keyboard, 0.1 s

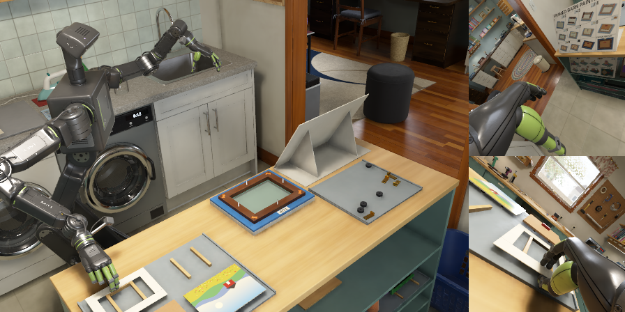R -434 1031 1018, 27 90 -34, 57 -43 -70, 18, tips 15 30 124, 23 62 125, 6 63 125, -10 40 65, -22 39 58. L -176 730 2057, 0 100 0, -100 0 -6, 96, tips 15 12 123, 21 -106 124, 4 -106 125, -13 -107 122, -28 -104 102. Base. Camera 1061, -3 50 86, 100 6 0

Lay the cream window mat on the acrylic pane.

R> x17 middle 0 -2 -1 ring 0 0 -1 little 1 1 -1
